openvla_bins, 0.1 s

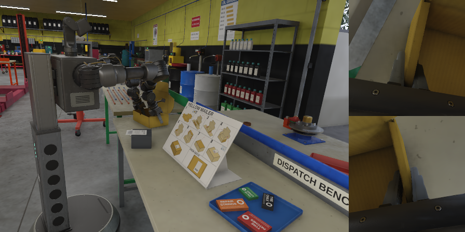R -100 38 1614, 35 82 46, 58 19 -79, 15. L -243 -9 1792, 31 81 50, 61 23 -76, 9. Base. Camera 1327, 5 -96 -28

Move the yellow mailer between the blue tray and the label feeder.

128 130 129 128 129 128 32 128 128 128 128 128 128 14 128 128 128
